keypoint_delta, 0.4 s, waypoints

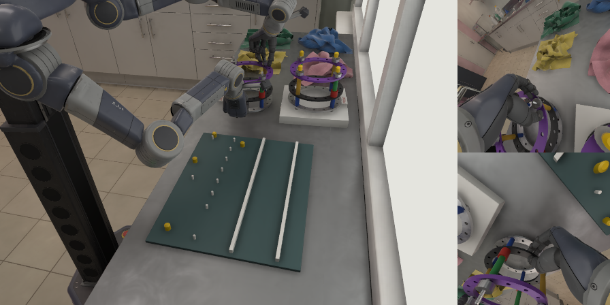R 28 589 1035, 19 31 93, -6 95 -30, 0, tips 15 39 123, 23 54 125, 6 52 126, -10 43 56, -22 42 51. L 108 501 1166, 0 100 0, 45 0 -89, 35, tips 15 -22 124, 24 -72 125, 6 -72 125, -10 -40 66, -22 -39 60. Base. Camera 641, -3 62 79, 100 4 0

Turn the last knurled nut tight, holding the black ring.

R500500500499500500499500500t502525488i499491497m498476482r500499500l500500500 L501502500499500500498500499t500500500i500500499m500499500r500500500l500500500 B500500500
